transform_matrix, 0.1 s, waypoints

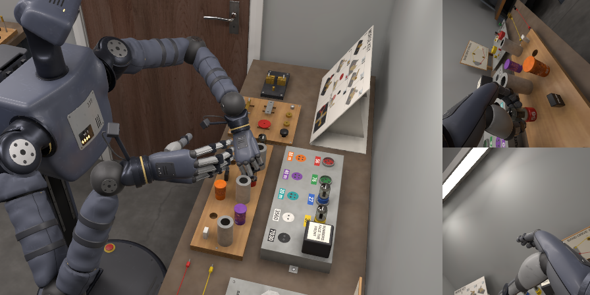R 498 -91 385, 33 93 -14, 92 -28 29, 96, tips 15 -12 123, 21 106 124, 4 106 125, -13 107 122, -28 104 102. L 521 205 19, 36 12 -93, -32 95 0, 24, tips 15 -26 125, 24 -66 125, 6 -65 126, -10 -40 66, -22 -39 59. Base. Camera 790 -815 1072, -25 70 -67, 94 34 0
right matrix: -0.229 0.916 0.329 0.498 0.223 -0.279 0.934 -0.091 0.947 0.287 -0.140 0.385; gripper: 0.096; thumb: 0.015 -0.012 0.123; index: 0.021 0.106 0.124; middle: 0.004 0.106 0.125; ring: -0.013 0.107 0.122; little: -0.028 0.104 0.102
left matrix: -0.877 -0.321 0.357 0.521 -0.298 0.947 0.119 0.205 -0.376 -0.002 -0.927 0.019; gripper: 0.024; thumb: 0.015 -0.026 0.125; index: 0.024 -0.066 0.125; middle: 0.006 -0.065 0.126; ring: -0.010 -0.040 0.066; little: -0.022 -0.039 0.059
base: 0.000 0.000 0.000

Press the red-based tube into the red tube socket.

right matrix: -0.229 0.916 0.329 0.498 0.223 -0.279 0.934 -0.091 0.948 0.287 -0.140 0.385
left matrix: -0.877 -0.329 0.351 0.527 -0.305 0.944 0.122 0.209 -0.372 -0.001 -0.928 0.048; gripper: 0.008; thumb: 0.017 -0.048 0.118; index: 0.022 -0.056 0.122; middle: 0.006 -0.057 0.122; ring: -0.010 -0.040 0.061; little: -0.021 -0.039 0.056
